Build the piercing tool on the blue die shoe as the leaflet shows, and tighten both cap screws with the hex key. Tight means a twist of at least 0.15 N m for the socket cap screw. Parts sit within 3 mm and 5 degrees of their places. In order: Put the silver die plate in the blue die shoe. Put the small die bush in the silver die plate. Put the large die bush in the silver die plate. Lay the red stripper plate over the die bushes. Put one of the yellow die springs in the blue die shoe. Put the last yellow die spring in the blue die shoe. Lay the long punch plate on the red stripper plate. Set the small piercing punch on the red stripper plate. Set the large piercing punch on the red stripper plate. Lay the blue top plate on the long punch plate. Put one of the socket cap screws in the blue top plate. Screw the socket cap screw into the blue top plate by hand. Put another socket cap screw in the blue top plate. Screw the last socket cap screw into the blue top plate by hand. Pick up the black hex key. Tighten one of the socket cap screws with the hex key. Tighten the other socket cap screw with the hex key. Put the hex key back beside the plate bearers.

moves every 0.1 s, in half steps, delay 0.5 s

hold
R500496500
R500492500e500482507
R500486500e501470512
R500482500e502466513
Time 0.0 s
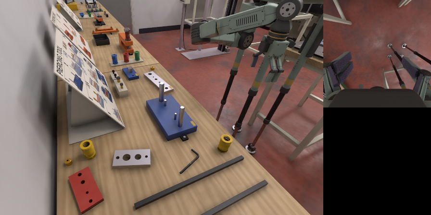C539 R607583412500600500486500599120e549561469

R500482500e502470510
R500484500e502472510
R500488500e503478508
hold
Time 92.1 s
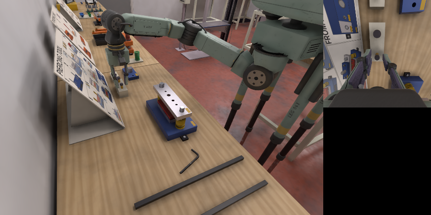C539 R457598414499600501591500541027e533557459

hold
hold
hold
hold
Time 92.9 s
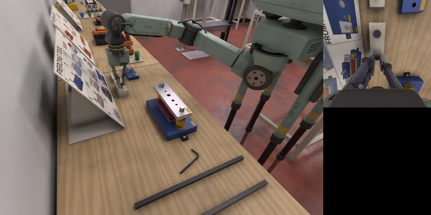C539 R457598414500600500591500541012e533557459

R500486500
R500470500
R501458502
R503448500
R505444497
R515448487
R528454478
R545464466
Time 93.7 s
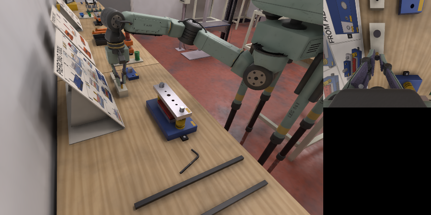C539 R457594414500600500591500541012e533554457

R558470457
R566476451
R570476446
R571476445
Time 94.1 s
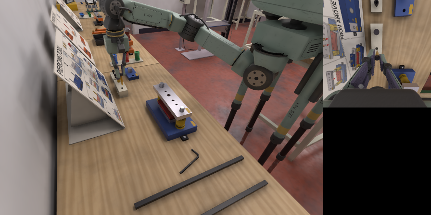C539 R459583413499600500591500541012e534549456

R571478445
R570478446
R571478445
R572478446
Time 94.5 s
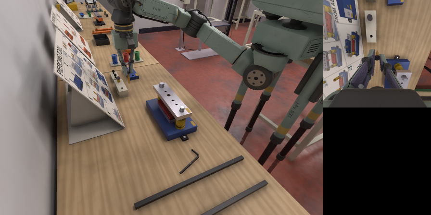C539 R471577404499600501591501541012e538545458

R571480448
R570482446
R570488446
R566494448
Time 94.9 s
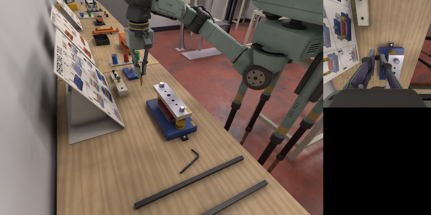C539 R485572392499600501591501541012e540541458

R560500453
R546510465
R532516475
R515518487
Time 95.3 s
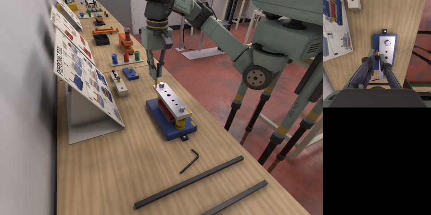C539 R500569381499600501591501541012e541537456

R507516495
hold
R500502500
hold
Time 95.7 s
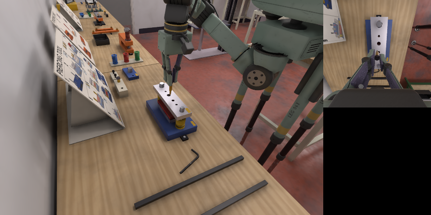C539 R511569373499600501591501541012e541535453

hold
hold
R500502500
R497504500
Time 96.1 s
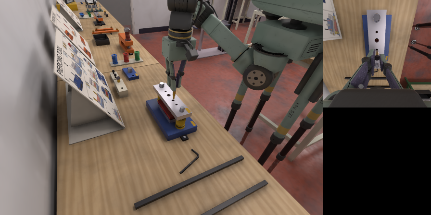C539 R512572372499600500591500541012e540535454

R497508500
R498510501
R500512500
R500512500
R500512500
R500510500
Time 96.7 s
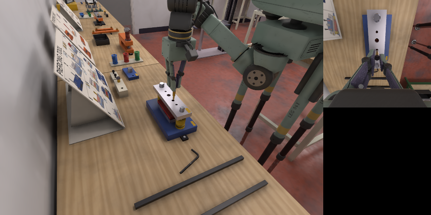C539 R512572371499600500591500541012e540536454

R500510500
R500512500
R500512500
R500510500
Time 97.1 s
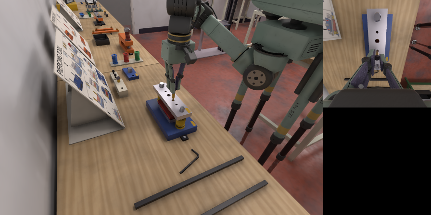C539 R512575371500600501591500541012e540537454

R500510500
R500512500
R500512500
R500512500
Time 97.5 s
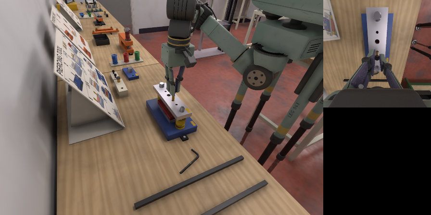C539 R512577372499600501591500541012e539538455

R500512500e502500503
R500512500
R500510500
R500510500
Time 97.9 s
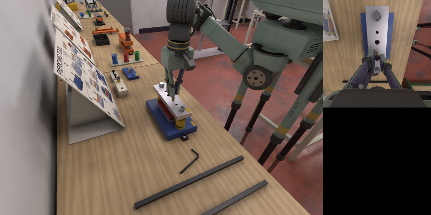C539 R512580372499600501591500541012e539539455

R500512500
R500512500
R500510500
R500506500
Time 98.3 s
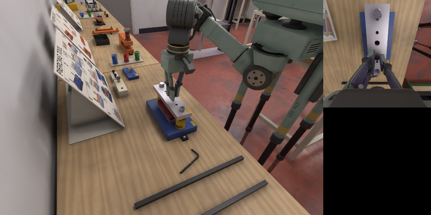C539 R512582372499600501591500541012e539539456

hold
hold
hold
R500500500500500500510
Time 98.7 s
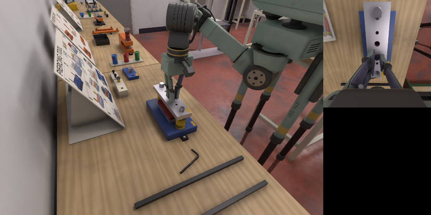C539 R512584372499600501591500541012e539540456

hold
hold
hold
hold
hold
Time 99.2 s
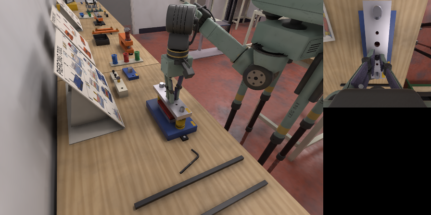C539 R512585372499600501591500541012e539540456

R500496500
R500490500
R497482502500500503500
R490474507497500507500
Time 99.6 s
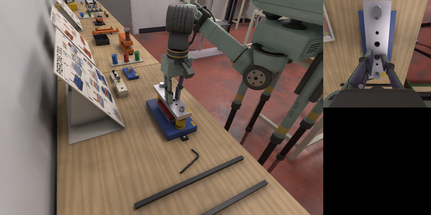C539 R512585372499600501591500541022e539540456

R478470518496500512500
R465472530495500521500
R451478542494500529512
R444484549493498535500
R439490553494500536500
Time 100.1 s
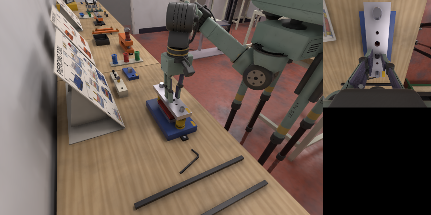C539 R511583372498600500591502541022e540539456

R439496553496500532500
R437502557500500527500
R439510555503500518500
R439516555505502511500
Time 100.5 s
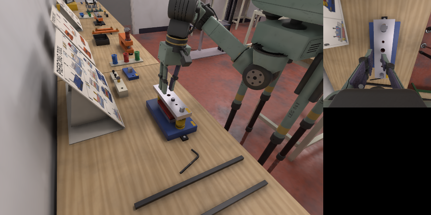C539 R503577379482598496590518541024e546541464

R439518555506502508500
R440520554506502505500
R442520556507502503500
R442522556506502501500
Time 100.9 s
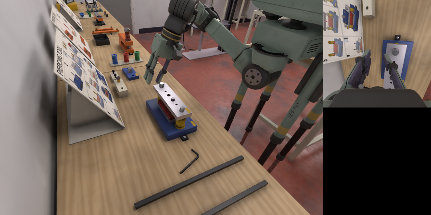C539 R491577390462592494584537541034e552546473

R440522557505502497500
R440520554504500488500
R442520553505500479500
R442522553504500470500
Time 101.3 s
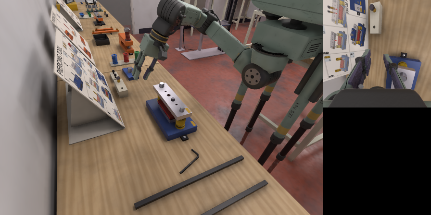C539 R478581401458591498582539541034e553549475

R443522555501502463500
R448520551498502462500
R457518543499500467500
R468512530499500474500
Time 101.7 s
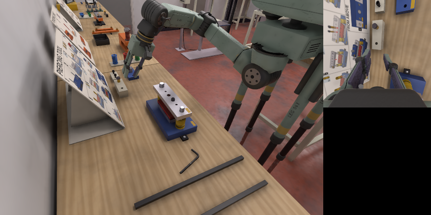C539 R466585413463593501585533542034e549552473

R479508519500500483500
R490504510501500492500
hold
hold
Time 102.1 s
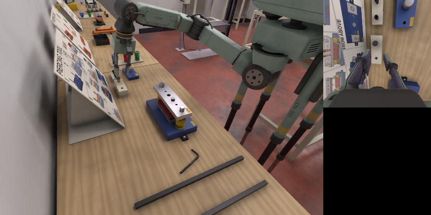C539 R455590424489599501591510541034e538553463

R500500500
hold
R500504500
R500510500
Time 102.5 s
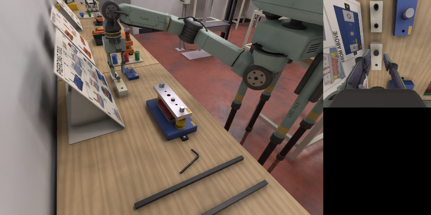C539 R451591428500600500591500541034e533554457

R499520498
R497528500
R497530500
R497524500
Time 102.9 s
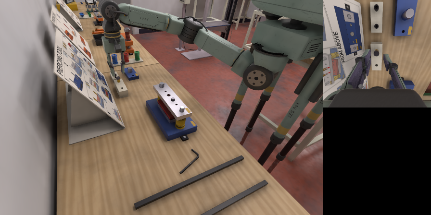C539 R451591428500600500591500541034e533554457

R499514498
R500506500
hold
hold
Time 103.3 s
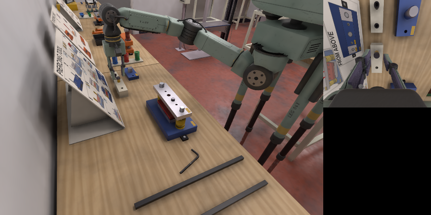C539 R451596428500600501591500541034e533556458

R500500500500500500466
hold
hold
hold
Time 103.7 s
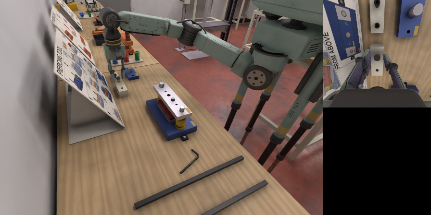C539 R451598428500600501591500541034e533557459

hold
hold
hold
hold
hold
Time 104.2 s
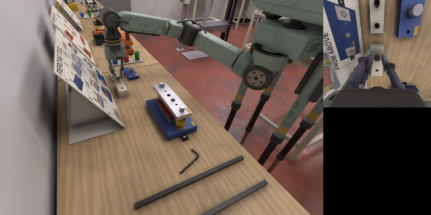C539 R451598428500600501591500541017e533557459

hold
R499494498
R499486498
R502472499
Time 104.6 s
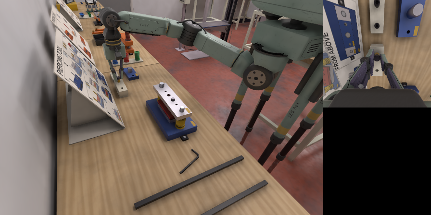C539 R451598428500600501591500541016e533557459

R500460500
R502450499
R503446498
R511448492
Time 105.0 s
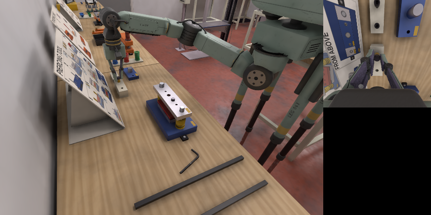C539 R450598428500600501591500541016e533557458

R520454483
R535462470
R548470461
R560476453499502498500
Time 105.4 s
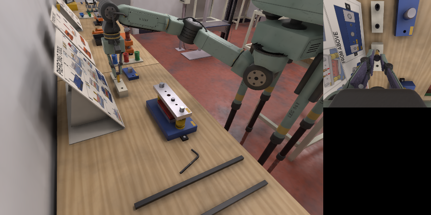C539 R451589428500600500591500541016e533552456

R562478449
R562480449
R565480447
R564480448
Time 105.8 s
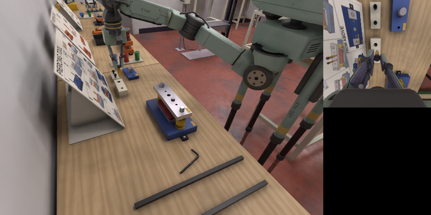C539 R456580423499600501591500541016e536548457

R564480448
R564478448
R564478448
R562480446
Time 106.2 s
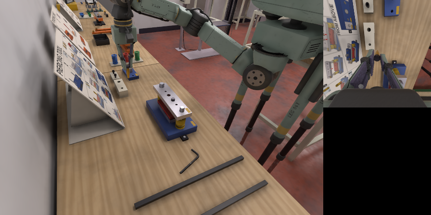C539 R469576413499600501591500541016e540545460

R564482445
R567484443
R568488444
R567496446
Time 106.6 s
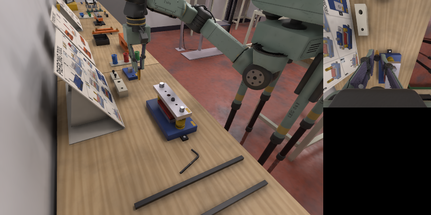C539 R482571402499600501591500541016e543541461

R562502446
R549510458
R534516471
R518518485
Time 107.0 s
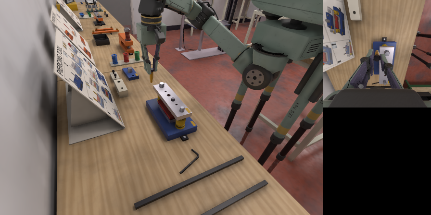C539 R495568390499600501591500541016e544537460

R507514493
R502508499499500498500
hold
hold
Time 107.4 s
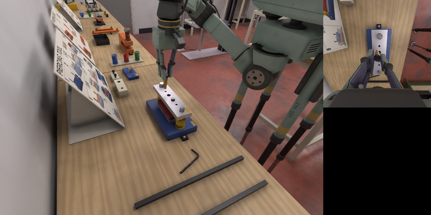C539 R507569381500600501591500541016e544536458

hold
R500502500
R498504501501498502500
R498506501e506494501
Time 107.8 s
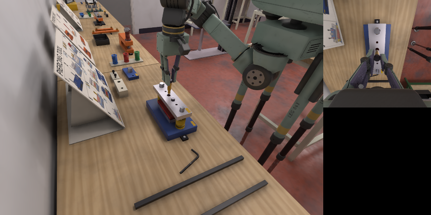C539 R508572379500600500591500541016e543536458

R500508500e506494501
R501510502501500502500e501500502
R501512502
R500512500
R500512500
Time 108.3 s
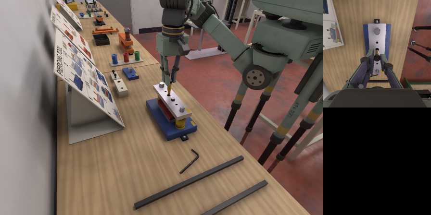C539 R508572379500600500591500541016e544536458

R500512500
R500510500
R500510500
R500510500
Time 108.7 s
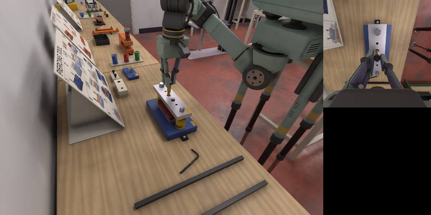C539 R508574380499600501591500541016e544537459

R500512500
R500512500
R500512500
R500512500
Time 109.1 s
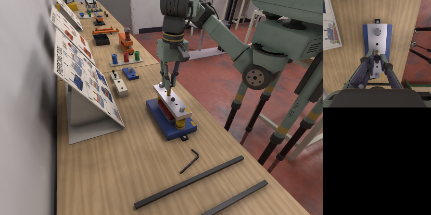C539 R508577380499600501591500541016e543538459

R500512500
R500510500
R500510500
R500512500
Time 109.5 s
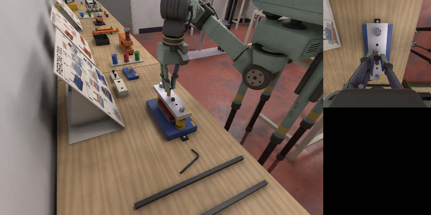C539 R508579379499600501591500541016e543539460

R500512500
R500510500
R500510500
R500508500
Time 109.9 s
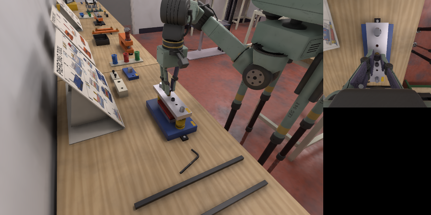C539 R508582380499600501591500541016e543540460

R500506500
hold
hold
hold
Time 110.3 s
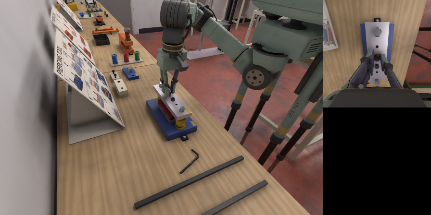C539 R508584380499600501591500541016e542541461

R500500500500500500510
hold
hold
hold
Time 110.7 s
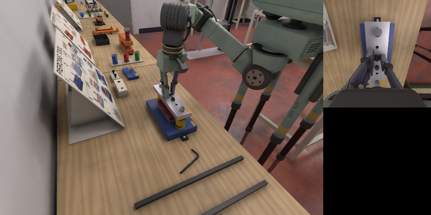C539 R508585380499600501591500541016e542541461

hold
hold
R500496500
R500490500
R496480505500500503500
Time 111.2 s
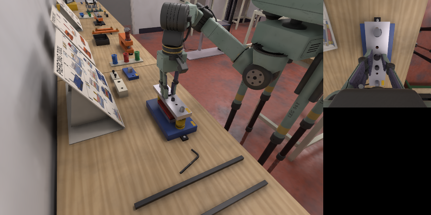C539 R508585380499600501591500541026e542541461

R489472515499500508500
R479468532497500517500
R467470550495498528500
R457478567497498537540
R450488579497498541540
